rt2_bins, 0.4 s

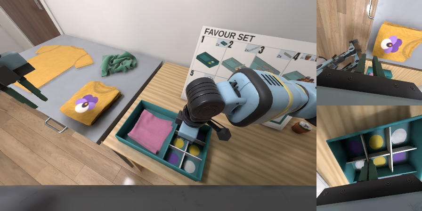R 384 -98 29, 1 1 -100, -90 44 0, 2. L 428 357 171, -7 -15 -99, 90 -43 0, 20. Base. Head 0 53. Camera 215 0 433, 60 0 -80, 0 -100 0

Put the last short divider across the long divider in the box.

0 128 128 128 128 128 128 213 128 128 128 128 128 128 209 128 128 128 128 128
